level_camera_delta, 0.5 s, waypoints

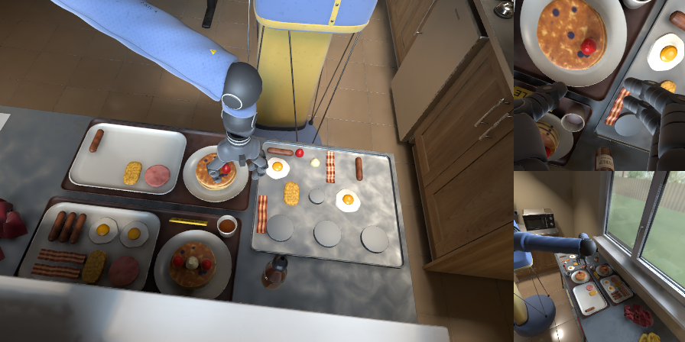R 3 818 471, 1 100 1, 97 -1 25, 83, tips 0 -60 177, 15 44 175, -15 48 177. Base. Camera 938, 6 86 51, 100 -7 0

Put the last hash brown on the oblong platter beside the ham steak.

R628507480500531499473t500519492i500494491m500490488 B500500500
